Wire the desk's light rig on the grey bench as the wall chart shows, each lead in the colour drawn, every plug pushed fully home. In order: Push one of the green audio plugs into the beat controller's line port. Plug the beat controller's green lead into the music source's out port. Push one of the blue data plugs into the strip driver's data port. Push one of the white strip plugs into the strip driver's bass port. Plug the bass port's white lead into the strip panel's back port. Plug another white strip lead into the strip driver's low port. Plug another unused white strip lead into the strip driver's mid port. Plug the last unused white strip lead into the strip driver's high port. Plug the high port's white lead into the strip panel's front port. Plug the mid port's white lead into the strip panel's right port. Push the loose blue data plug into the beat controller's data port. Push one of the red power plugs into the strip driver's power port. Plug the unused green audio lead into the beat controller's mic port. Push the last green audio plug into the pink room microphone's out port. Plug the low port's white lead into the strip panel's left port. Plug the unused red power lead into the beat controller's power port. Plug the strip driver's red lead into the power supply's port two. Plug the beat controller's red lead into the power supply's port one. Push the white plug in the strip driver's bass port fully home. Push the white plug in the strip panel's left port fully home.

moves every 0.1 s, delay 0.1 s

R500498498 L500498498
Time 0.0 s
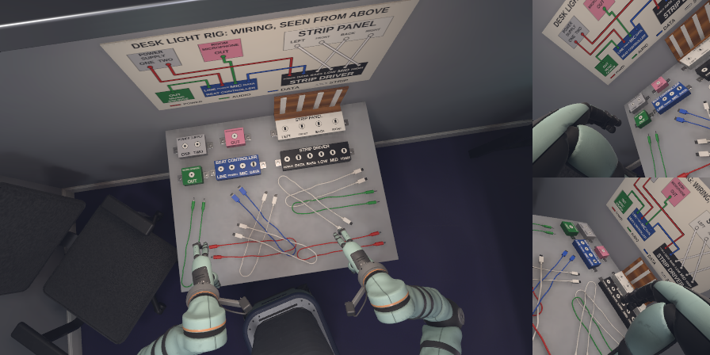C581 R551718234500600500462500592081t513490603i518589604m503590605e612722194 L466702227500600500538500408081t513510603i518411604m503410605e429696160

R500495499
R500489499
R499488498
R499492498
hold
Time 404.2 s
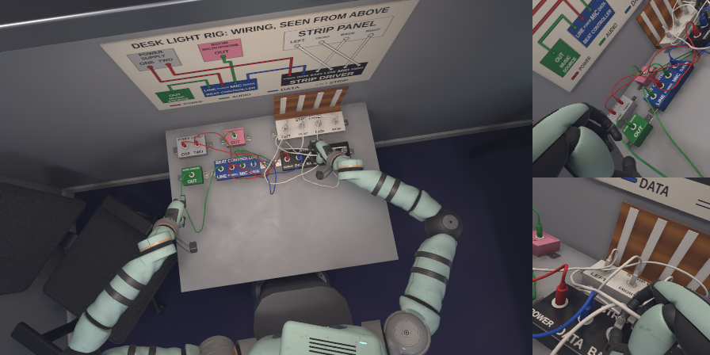C581 R536777313458591494485500599004t515527590i516549592m506538553e620727251 L438745261500600499498499400014t515479590i514442591m505464562e399689175

Rt499494501i499509499
R500494498t499492502i499510500m500500505
R501489498t499493501i499507501m500500503
R502485497499501499500t499498499i499502500
R503483496t500500499
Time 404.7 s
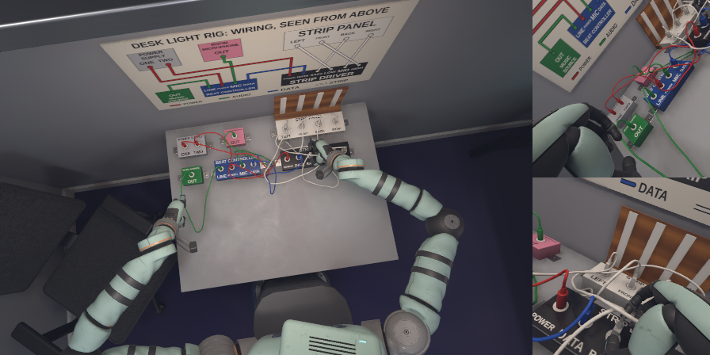C581 R536774312458591494485500599015t514520591i514559591m506537562e620726251 L438745261500600500498500400014t515479590i514442591m505464562e399690174

R504482494500500500500t500501499i500499500e505488499
R505481492e506487498
R505478493
R505474496
R502471499
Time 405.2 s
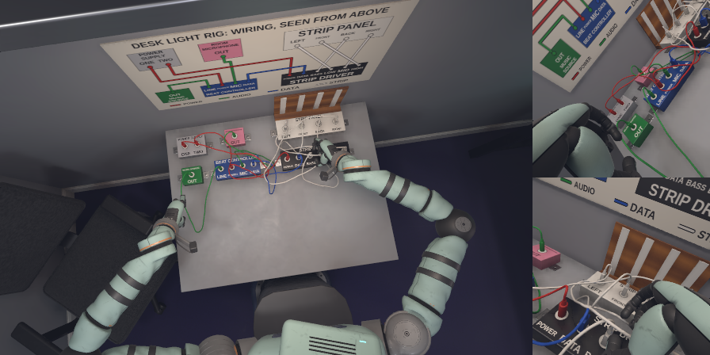C581 R538764310459591494486500599014t514521590i514558591m506537562e623719250 L438745261500600500498500400014t515479590i514442591m505464562e399689174

R499470502500499499500
R497473504501494495500
R495477505502488492500
R493482505502486490500
R491486507503486490500
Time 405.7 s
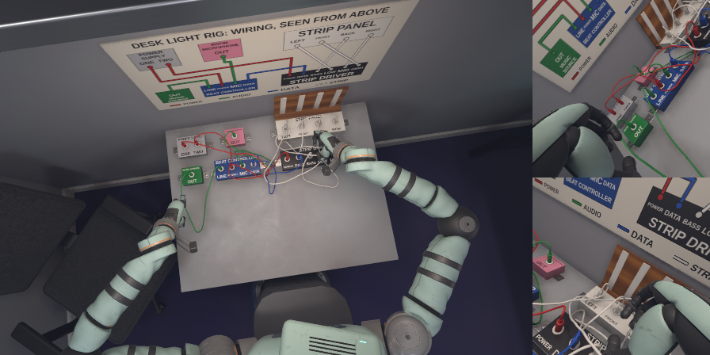C581 R537750312467594491474500597014t514521590i514558591m506537562e621712251 L438745261500600500498500400014t515479590i514442591m505464562e399689174

R490490509504486490500
R490492509505486490500
R490494510506486490500
R489496510506487490500
R489497510506487491500
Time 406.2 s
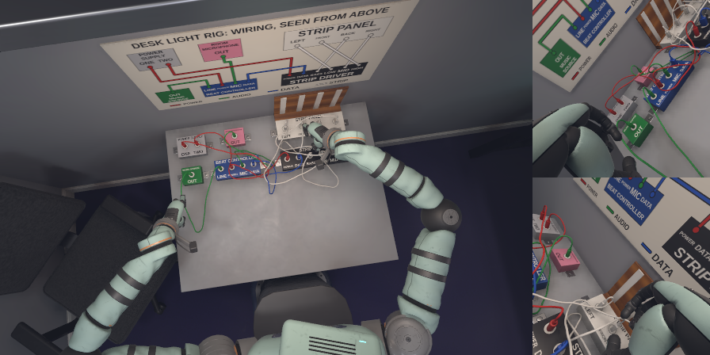C581 R532746317489599493449501586014t514521590i514558591m506537562e610709256 L438745261500600500498500400014t515479590i514442591m505464562e399689174

R489499510507486492500
R489500511508486492500
R489500511508487492500
R489501510508487492500
R489503510509486493500
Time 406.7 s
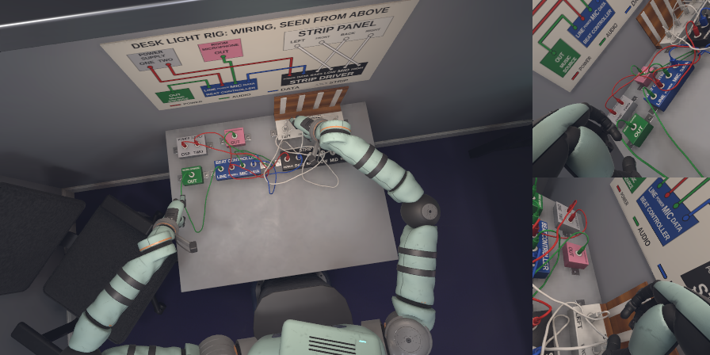C581 R526747324506600505428501570014t514521590i514558591m506537562e597710259 L438745261500600500498500400014t515479590i514442591m505464562e399689174

R490504510509486494500
R491505510509486494500
R490506510510487494500
R490507509511487495500
R491508508511486495500
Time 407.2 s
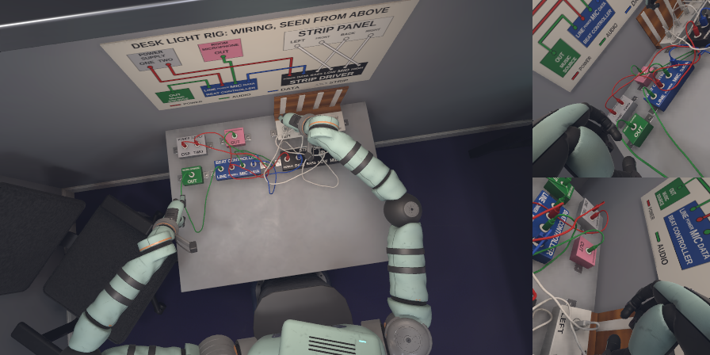C581 R519750331514596525412500548014t514521590i514558591m506537562e588713260 L438745261500600500498500400014t515479590i514442591m505464562e399690174

R493510508511486496500
R494512506510486497500
R495514505510487497500
R497513503508490498500
R499511501505494499500
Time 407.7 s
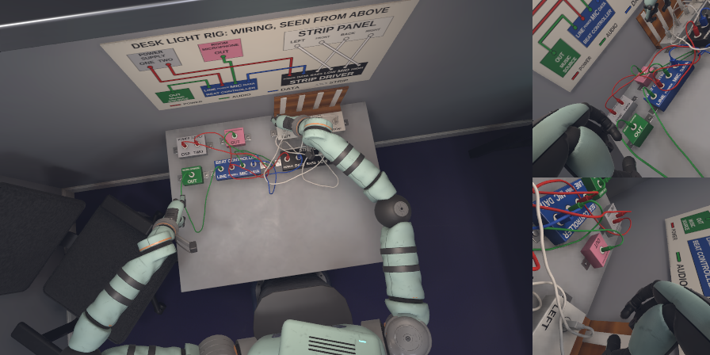C581 R515757336512588546403500524014t514521590i514558591m506537562e584720260 L438745261500600500498500400014t515479590i514442591m505464562e399689174

R500505499503497500500
hold
hold
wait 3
R502498498
hold
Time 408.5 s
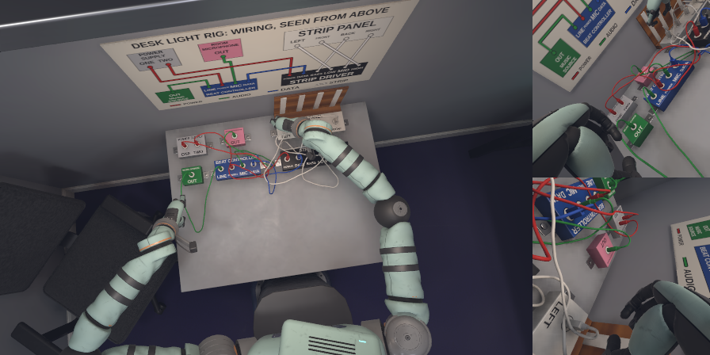C581 R515760337510586549402500520014t514521590i514558591m506537562e584722259 L438745261500600500498500400014t515479590i514442591m505464562e399690174

hold
hold
R502508500t500501500i500499500
R502517501t501507498i501493497m500500498
R501520501t500502500i500498500m499500500 L501499499
R501519501t501508498i501493498m500500498
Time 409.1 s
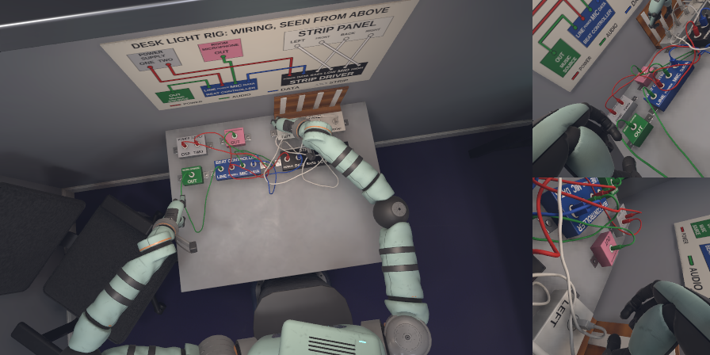C581 R515764337510587549402500520011t514522590i514556591m506537562e584724259 L438745261500600500498500400014t515479590i514442591m505464562e399690174

R501515502500500500500t500498501i500503501m500500501
R501512501
R502508500i499504502
R502504499
hold
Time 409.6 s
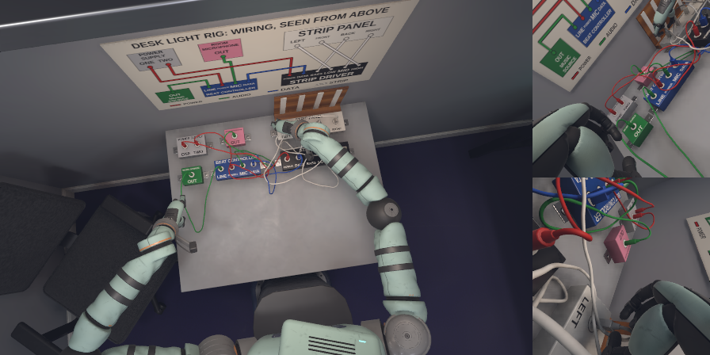C581 R515772339510587549402500520010t514523590i515556591m505537562e581729258 L438746261500600500498500400014t515479590i514442591m505464562e399690174

hold
hold
Rt500504501i501494500
hold
Rt500504500i501494499
Ri500494500
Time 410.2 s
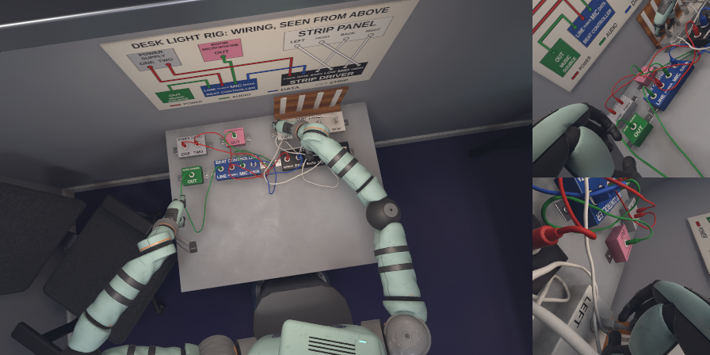C581 R515773339510587549402500520006t514526591i515551592m505537562e580729258 L438746261500600500498500400014t515479590i514442591m505464562e399690174

Rt500502500i500495500
Rt500502500i501495500
Rt500502500i500500499
Rt500504500
Rt500501499i500497499
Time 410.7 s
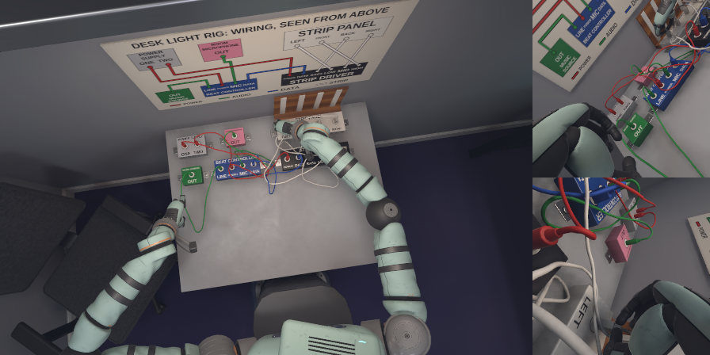C581 R515773339510587549402500520001t515529591i516547592m505537562e580729258 L437746261500600500498500400014t515479590i514442591m505464562e399690174

Rt501504498i501494498m500500498
Ri501493497m500500497
Rt501506497i502493497
Ri501493497m500500497
Ri501494497
